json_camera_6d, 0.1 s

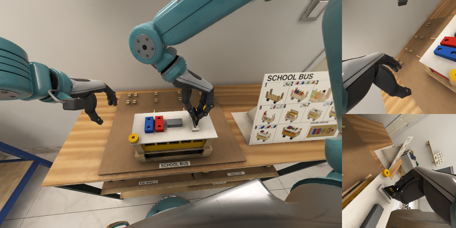R 79 -2 350, 10 85 51, 99 -13 1, 2, tips 16 36 124, 24 52 126, 6 54 125. L -206 -10 363, -1 64 77, -14 76 -64, 63, tips 15 -7 124, 24 -86 125, 7 -86 125. Base. Head -16 50. Camera 485, 0 -64 -77
{"right": {"position": [0.079, -0.002, 0.350], "rotation": [-0.078, -0.508, 0.858, 0.992, -0.128, 0.014], "gripper": 0.002, "thumb": [0.016, 0.036, 0.124], "index": [0.024, 0.052, 0.126], "middle": [0.006, 0.054, 0.125]}, "left": {"position": [-0.206, -0.010, 0.363], "rotation": [0.990, 0.112, -0.085, -0.140, 0.758, -0.637], "gripper": 0.063, "thumb": [0.015, -0.007, 0.124], "index": [0.024, -0.086, 0.125], "middle": [0.007, -0.086, 0.125]}, "base": [0.000, 0.000, 0.000], "head": [-0.286, 0.873]}

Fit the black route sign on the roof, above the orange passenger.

{"right": {"position": [0.078, -0.001, 0.350], "rotation": [-0.050, -0.508, 0.860, 0.993, -0.114, -0.009], "gripper": 0.000, "thumb": [0.017, 0.039, 0.123], "index": [0.023, 0.050, 0.125], "middle": [0.006, 0.053, 0.125]}, "left": {"position": [-0.206, -0.010, 0.363], "rotation": [0.990, 0.112, -0.085, -0.140, 0.758, -0.637], "gripper": 0.064, "thumb": [0.015, -0.007, 0.124], "index": [0.024, -0.085, 0.125], "middle": [0.006, -0.086, 0.125]}, "base": [0.000, 0.000, 0.000], "head": [-0.283, 0.872]}
